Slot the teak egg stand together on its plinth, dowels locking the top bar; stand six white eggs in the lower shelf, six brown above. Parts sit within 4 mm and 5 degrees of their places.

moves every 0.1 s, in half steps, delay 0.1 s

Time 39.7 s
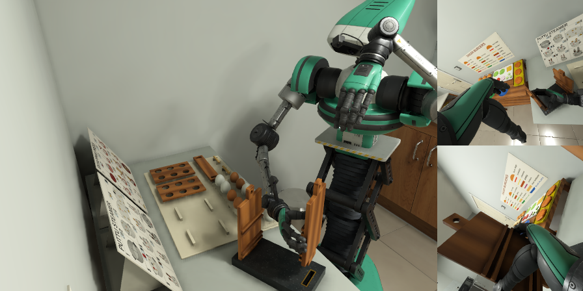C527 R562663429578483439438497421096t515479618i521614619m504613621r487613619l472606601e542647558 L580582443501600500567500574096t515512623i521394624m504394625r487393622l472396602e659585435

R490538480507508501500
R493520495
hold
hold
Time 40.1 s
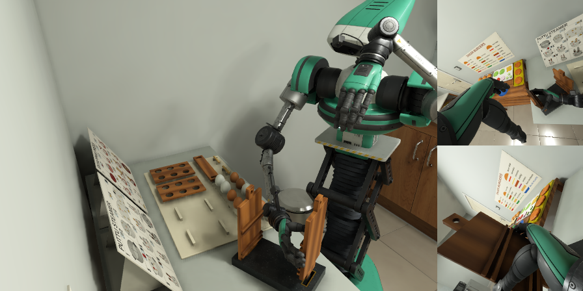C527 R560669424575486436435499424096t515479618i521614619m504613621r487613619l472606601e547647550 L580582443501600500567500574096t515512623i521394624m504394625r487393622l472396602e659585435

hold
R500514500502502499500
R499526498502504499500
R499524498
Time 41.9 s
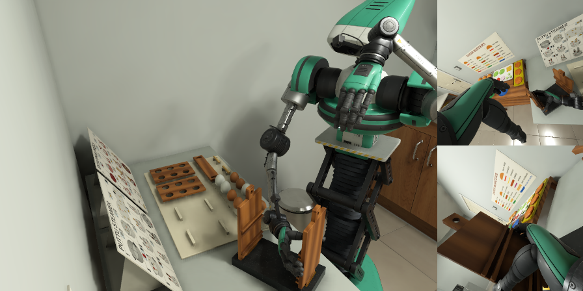C527 R560677424574485434433500425096t515479618i521614619m504613621r487613619l472606600e552648547 L580582443501600500567500574096t515512623i521394624m504394625r487393622l472396602e659585435

R502516499
R502514499t500515505i500487504m501493502r501492503
R503508501t499505502i500496502m500498501r501497501
Rt499500500i500501500m500501500r500501500
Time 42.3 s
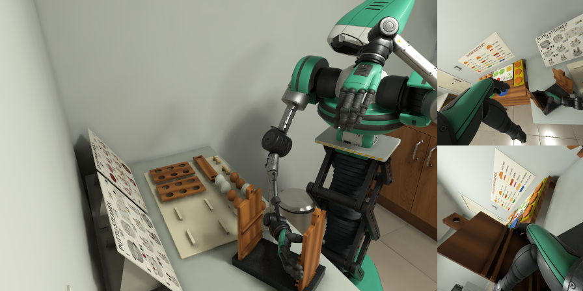C527 R560680424574486434433500425096t515478618i520613619m504613621r487613619l472606600e553648545 L580582443501600500567500574096t515512623i521394624m504394625r487393622l472396602e659585435

Rt499499499i500501499m500501499r500501499l500502499
Rt498498499i500501499m500501498r500501499l500503498
Rt500498498i500502498m500502497r500502498l500503498
Rt501495496i500505496m500506495r500503497l500506495
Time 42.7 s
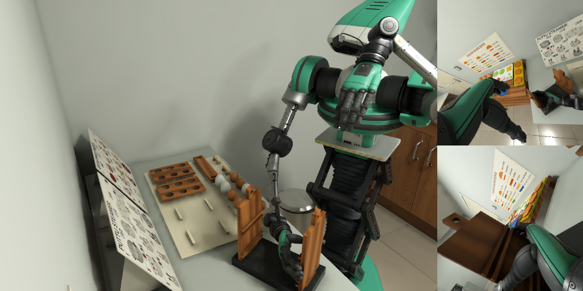C527 R561680424574486434433500425096t514476617i520616618m504615620r487615618l472608599e554648545 L580582443501600500567500574096t515512623i521394624m504394625r487393622l472396602e659585435

Rt501490492i500510492m500511492r501512490l499512490
Rt499492493
Rt500497496l498507493
R500500500r500502498
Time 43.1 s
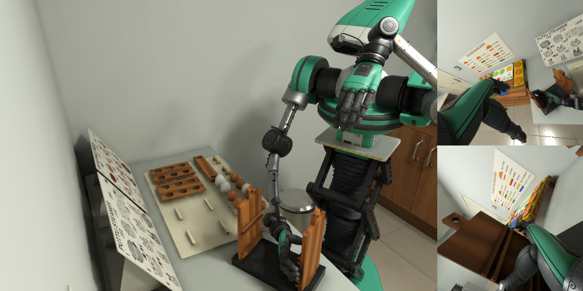C527 R561680424574486434433500425096t515467610i521625611m504625612r488625609l471619590e553648545 L580582443501600500567500574096t515512623i521394624m504394625r487393622l472396602e659585435

Rt500501501
Rl500501499
hold
hold
R486498516498498501500
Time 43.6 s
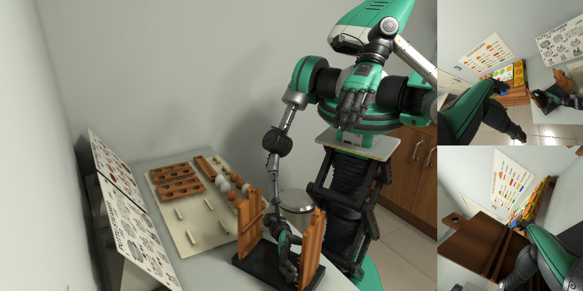C527 R560680424574486434433500425096t515467610i521627610m504627611r488627607l470623586e554648545 L580582443501600500567500574096t515512623i521394624m504394625r487393622l472396602e659585435

R476492532496498500500
R484476540493496499500
R501454538490492498500
R514434545486490498500
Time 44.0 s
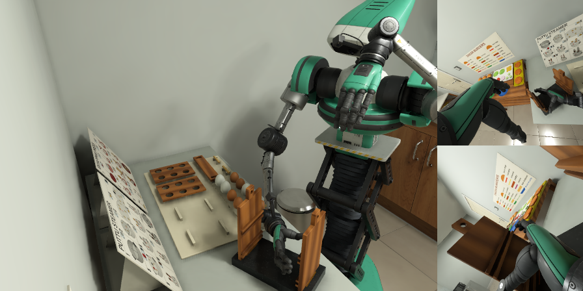C527 R558677430575484436435497424096t515467610i521627610m504627611r488627607l470623586e550649550 L580582443501600500567500574096t515512623i521394624m504394625r487393622l472396602e659585435

R518424556483488497500t500500499m500501499
R513428574484488499500
R505442589485488501500
R498466602490492498500
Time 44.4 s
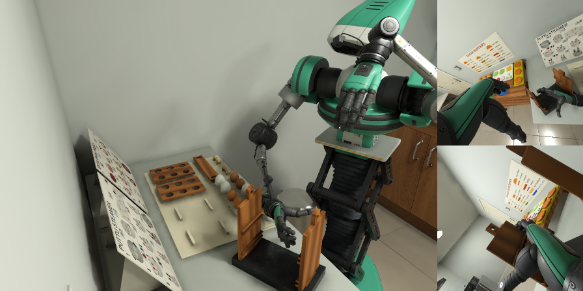C527 R560662443580477444441490420096t515467609i521627610m504627611r488627607l470623586e542649565 L580582443501600500567500574096t515512623i521394624m504394625r487393622l472396602e659585435

R495484608495494496500
R492502612501496497500
R490510611505498502500
R481514602514502506500
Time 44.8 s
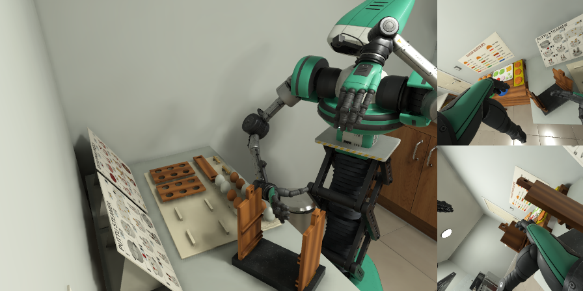C527 R559660466581476447443490418096t515467609i521627610m504628610r488627607l470623586e536646586 L580582443501600500567500574096t515512623i521394624m504394625r487393622l472396602e659585435

R472514591526506511500
R465512572535512520500
R460506554543516527500i501500500
R458504542546518533500
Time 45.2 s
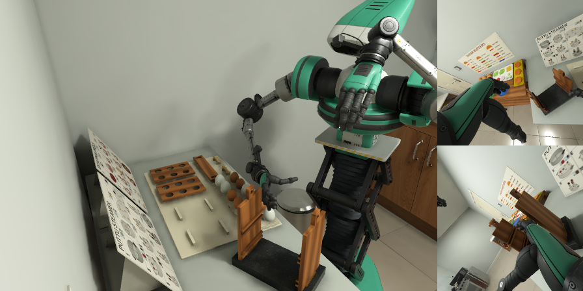C527 R551663484577502437437502423096t515467609i521627610m504628610r488627607l470623586e531631610 L580582444501600500567500574096t515512623i521394624m504394625r487393622l472396602e659585435

R456504536545518535500
R454504533544520534500
R451504532544524534500
R451506532541528533500
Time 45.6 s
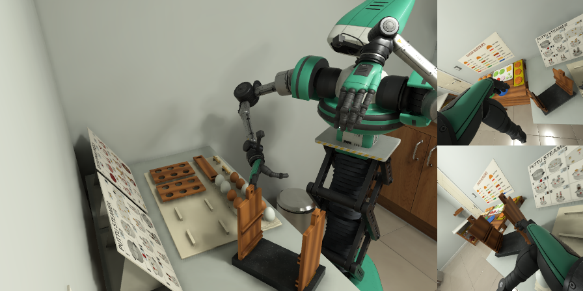C527 R542665490565536433426508433096t515467609i521627610m504628610r488627607l470623586e529619617 L580582443501600500567500574096t515512623i521394624m504394625r487393622l472396602e659585435

R448506531541530533500e499470516
R448508529540534529500
R445506528539538527500
R446508530539542523500
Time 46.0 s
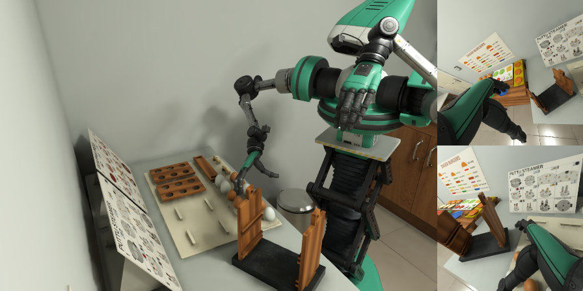C527 R530668497538568437412507454096t515467609i522627610m504628610r488627607l470623586e529613621 L580582443501600500567500574096t515512623i521394624m504394625r487393622l472396602e659585435

R446508530537544519500
R446508530537546515500
R448508529535548511500
R451508527535548507500
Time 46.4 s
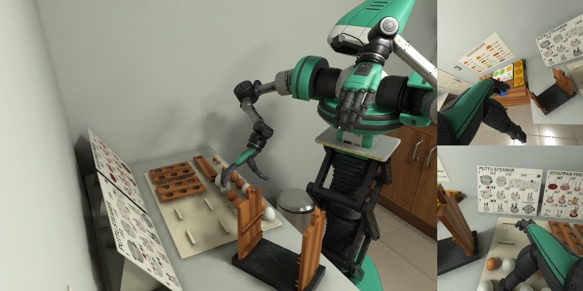C527 R518670504509586450401502486096t515467609i522627610m504628610r488627607l470623586e528618618 L580582443501600500567500574096t515512623i521394624m504394625r487393622l472396602e659585435

R451508527534546505500
R440510536529544503500e492526459
R425512547521540502500
R415512557515536503500
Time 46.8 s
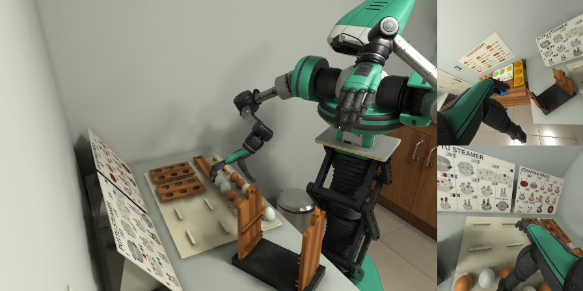C527 R503673514492596472402498521096t515467609i522627610m504628610r488627607l470623586e527626608 L580582443501600500567500574096t515512623i521394624m504394625r487393622l472396602e659585435

R412512561509534504500
R410514562508534503500
R410512562507534501500
R410512562507534501500
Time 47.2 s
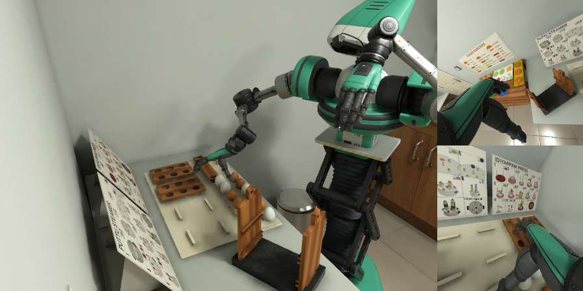C527 R486675525485597480409495542096t515467609i522627610m504628610r488627607l470623586e527625609 L580582444501600500567500574096t515512623i521394624m504394625r487393622l472396602e659585435

R410512562507534501500e495496494
R412514561507536501500e493500486
R412516561504540500500e493508477
R414522560504544498500e493516465
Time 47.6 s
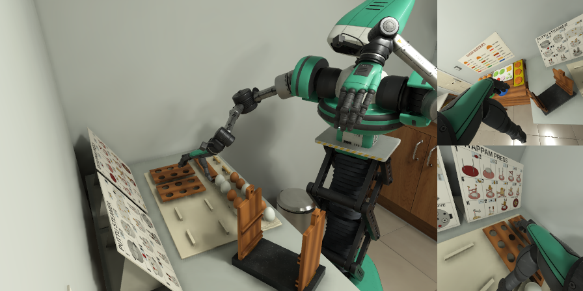C527 R465679540481598490425492566096t515467609i522627610m504628610r488627607l470623586e526625607 L580582443501600500567500574096t515512623i521394624m504394625r487393622l472396602e659585435

R417530556503548496500
R432538546499550494500
R453548531497548490500
R474546515498534492500
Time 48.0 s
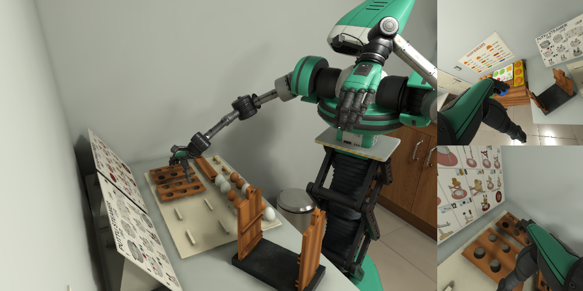C527 R451685550483599496448495586096t515467609i522627610m504628610r488627607l470623586e525628599 L580582443501600500567500574096t515512623i521394624m504394625r487393622l472396602e659585435

R491540505499520494500
R498524501
hold
hold
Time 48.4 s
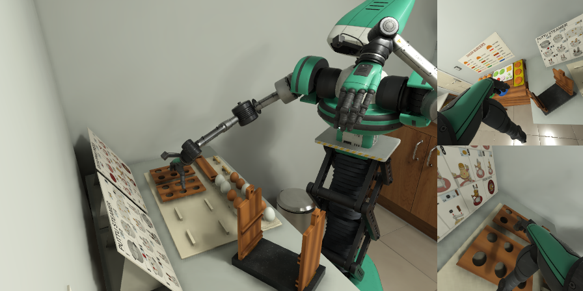C527 R449692551487599497460497592096t515467609i522627610m504628610r488627607l470623586e525631589 L580582443501600500567500574096t515512623i521394624m504394625r487393622l472396602e659585435

hold
R503520501
R505540504502502499500
R504548503
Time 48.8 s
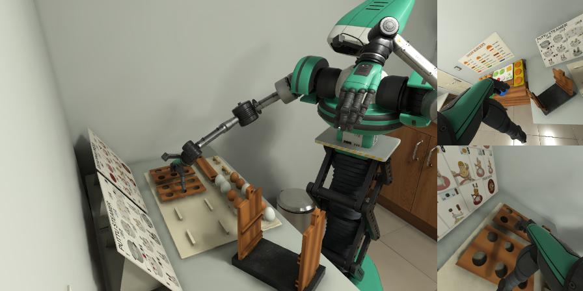C527 R449695552487599498460497592096t515467609i522627610m504628610r488627607l470623586e525632589 L580582443501600500567500574096t515512623i521394624m504394625r487393622l472396602e659585435

R503540501t500500501i500498502m500498502r500498502l501497503
R502534499t500502503i500496504m500495504r500496504l501495505
R500528500501500502500t500503504i500495504r500495504l501496504
R500516500t500504503i500494504m500495504r500495504l501498503
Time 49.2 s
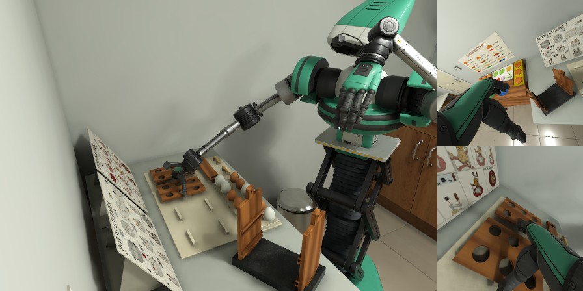C527 R450704552487599498461496592096t515469612i521623613m504623614r488624611l471618591e527635585 L580582443501600500567500574096t515512623i521394624m504394625r487393622l472396602e659585435

R500506500t500503502i500494504m500496504r500495504l501497503
R500500500t500503502m500496504r500495504l500496504
Rt500503502i500496503m500495504r500494504l500494505
Rt500503502i500496503m500494504r500494504l500495504
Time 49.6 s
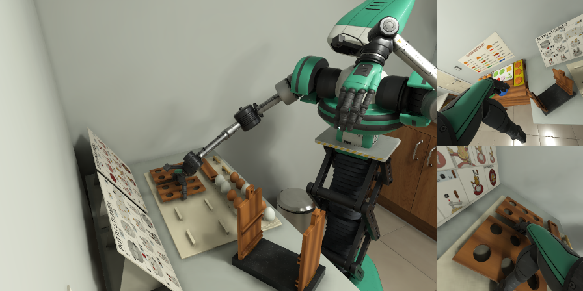C527 R450705552487599499461496592096t515473614i521618617m504619618r488618615l472614595e527635585 L580582443501600500567500574096t515512623i521394624m504394625r487393622l472396602e659585435

Rt500504502i500495503m500494503r500494503l500495504
Rt500503502i499500500m500494503r500497502l500496503
Rt500499499i500501499m500494503r500500499l500495503
Rt500509503i500493502m500497500r500497501l500498502
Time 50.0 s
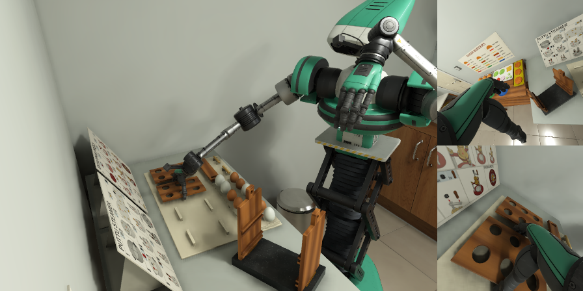C527 R450705552486599499461496592096t515476617i521616618m504613622r488614618l472608600e527635585 L580582443501600500567500574096t515512623i521394624m504394625r487393622l472396602e659585435

Rt500520506i500487505m500494500r500496501
Rt500531509i499484506m500492501
Rt500528508i499484506m500491502r500495502
Rt499526507i499482506m500490502r500494502
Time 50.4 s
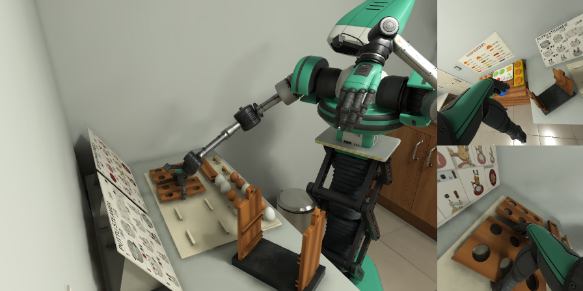C527 R450705552487599498460496592096t516480618i521615619m504613622r488614617l472605602e527635585 L580582443501600500567500574096t515512623i521394624m504394625r487393622l472396602e659585435

Rt498526506
Ri500482505
hold
R500496500t497525506m501489502r501494502
R500474500
R504450498
R518436491500496500500e492480533
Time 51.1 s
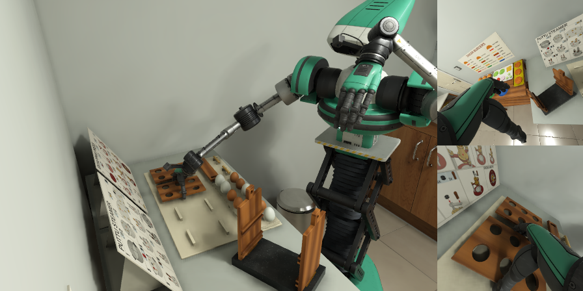C527 R450703552487599498460496592096t516479619i521614619m504613622r488614618l472605602e527635586 L580582443501600500567500574096t515512623i521394624m504394625r487393622l472396602e659585435

R536436482500490500500
R560450467500478500500t496525505l499500500
R576466456502468499500
R584478450501462497500
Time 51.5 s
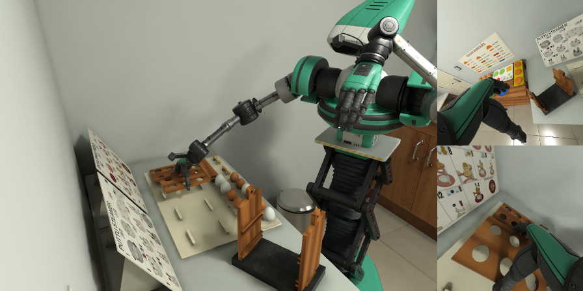C527 R457691548486599497453496588096t515479619i521614619m504613622r488614618l472605602e526632594 L580582443501600500567500574096t515512623i521394624m504394625r487393622l472396602e659585435

R584486450499462498500
R583492451499462498500t496523506r501493503l500501499e505494527
R579494453499462498500e501492520
R577496454501462497500
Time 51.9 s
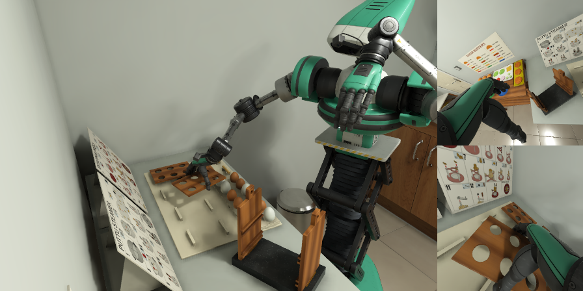C527 R474687538488599494432496573096t515480619i521614619m504613622r488614618l472604602e527631601 L580582443501600500567500574096t515512623i521394624m504394625r487393622l472396602e659585435

R576496456502462499500m501490501r500491503
R574496455500460500500
R572496456499460498500
R570496457499462498500
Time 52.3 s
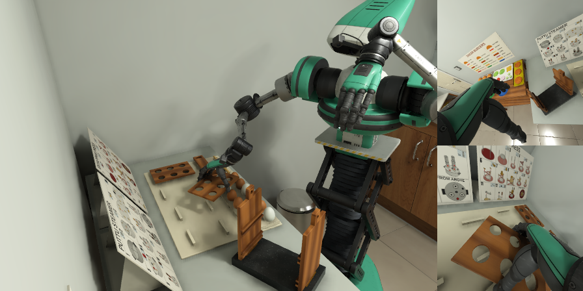C527 R490687528490599491414496551096t514478618i521613619m504613622r488613618l473603603e528631604 L580582443501600500567500574096t515512623i521394624m504394625r487393622l472396602e659585435

R568498458499462498500t498524505l499503498
R568498458499462498500
R569498460500462500500e501504493
R568496458500464500500e500504491
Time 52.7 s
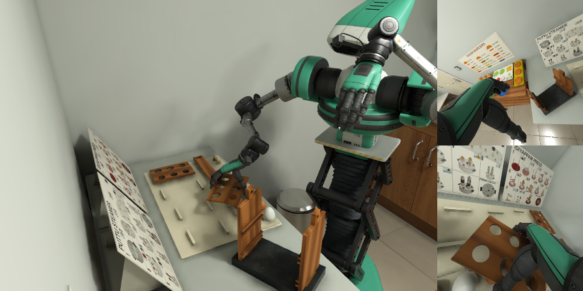C527 R507686518495599488402497522096t515479619i521614619m504613622r488613618l473603603e529633603 L580582443501600500567500574096t515512623i521394624m504394625r487393622l472396602e659585435

R568496458499464498500
R568498458499462498500
R568498458499462498500t497521505m500489502r501490503l498503499
R569496455500462500500
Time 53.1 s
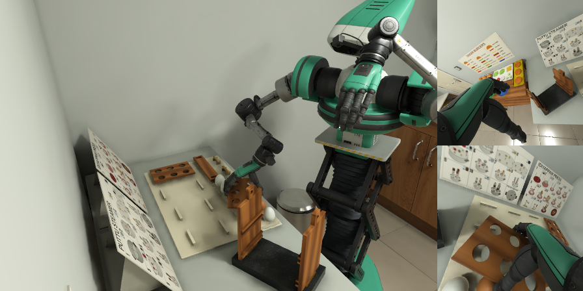C527 R520686510498599488400498498096t515480619i521614619m504613622r488614618l473603603e530634601 L580582443501600500567500574096t515512623i521394624m504394625r487393622l472396602e659585435

R568496454500462500500
R571498450499462498500e502514470
R572500447499462498500e502516465
R573500445499462498500e506520459
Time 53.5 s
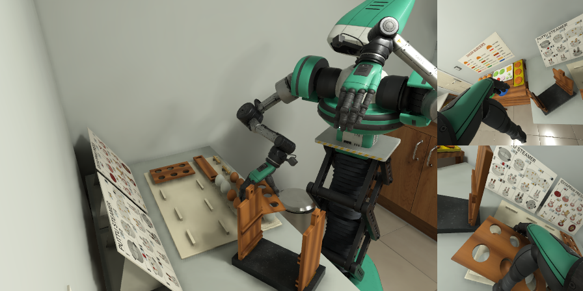C527 R534685501502599487404498471096t515479618i521614619m504613622r488613618l471606601e531638596 L580582443501600500567500574096t515512623i521394624m504394625r487393622l472396602e659585435

R575500444499462498500t496520505m501489502r501491503l501500500e508522455
R574502439498464501500e510520450
R575508437498464501500
R574516435499462498500
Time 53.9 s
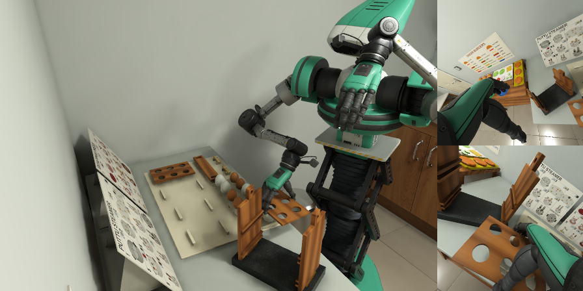C527 R550686489506599488416498446096t515479618i521614619m504613622r488613618l472606601e532642586 L580582443501600500567500574096t515512623i521394624m504394625r487393622l472396602e659585435

R568528436499462498500 L500500500
R547542438499468498500
R523550443499476498500
R498536452e506502468
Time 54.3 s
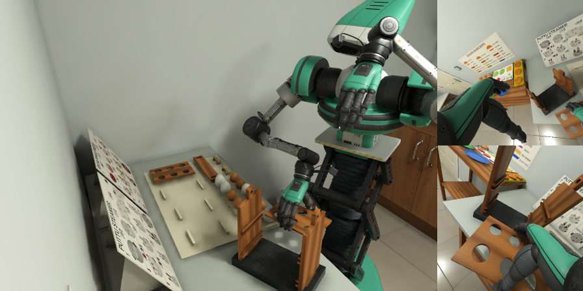C527 R564692475509599490433499426096t515479618i521614619m504613622r488613618l472606601e537647575 L580582443501600500567500574096t515512623i521394624m504394625r487393622l472396602e659585436

R482518460498496501500
R483504475
R491500491t496519505r500490503
hold
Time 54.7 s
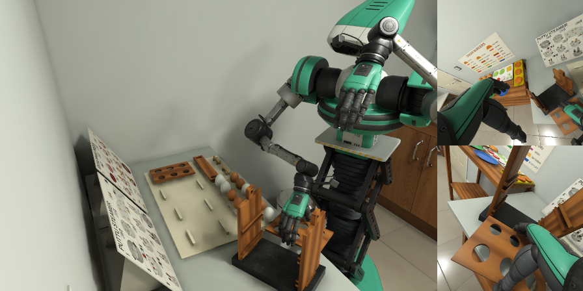C527 R563697467509599490438498422096t515479618i521614619m504613622r488613618l472606601e538647569 L580582443501600500567500574096t515512623i521394624m504394625r487393622l472396602e658585436

hold
R494500496
R486500491499502498500
R487498493
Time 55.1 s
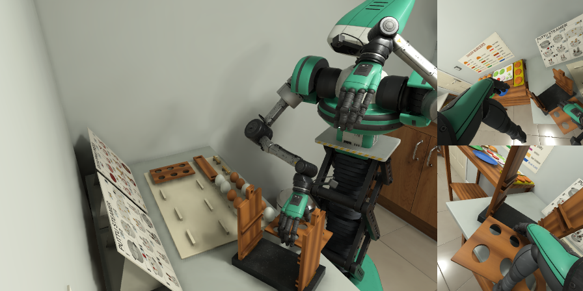C527 R562697466509599490437498422096t515478618i521613619m504613622r488613618l472606601e538647569 L580582443501600500567500574096t515512623i521394624m504394625r487393622l472396602e658585436

hold
R500498500
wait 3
R500498496
R496498493
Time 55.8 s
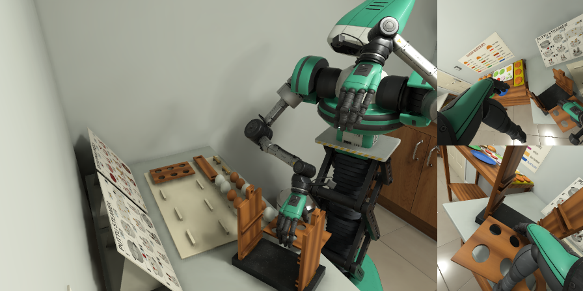C527 R561697465510599490437498422096t515478618i521613619m504613622r488613618l472606601e537646569 L580582443501600500567500574096t515512623i521394624m504394625r487393622l472396602e658585435

R493498490
R495500494
hold
hold
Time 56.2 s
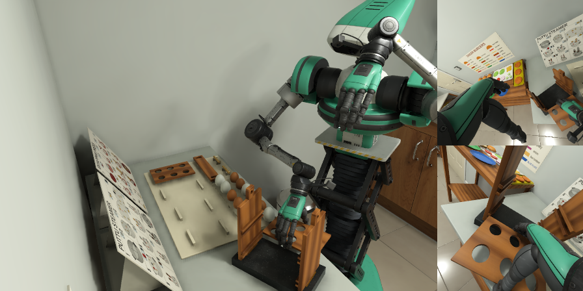C527 R560697464510599490437498422096t515478618i521613619m504613622r488613618l472606601e538646568 L580582443501600500567500574096t515512623i521394624m504394625r487393622l472396602e658585435

R502498499
R501496497t497519505i499482506r501490503
R496496493
R493498490
R494498492
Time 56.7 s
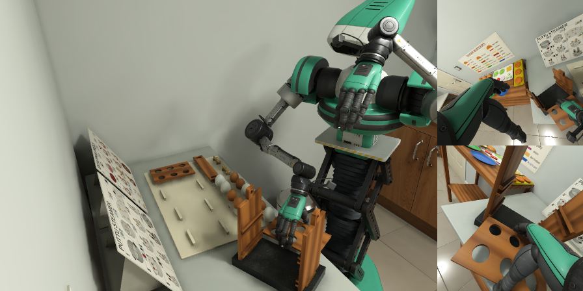C527 R560697463510599490437498422096t515478618i521613620m504612622r488613618l472606601e538646567 L580582443501600500567500574096t515512623i521394624m504394625r487393622l472396602e658585436

hold
hold
hold
R502498504
R506498508t493519505i500483505
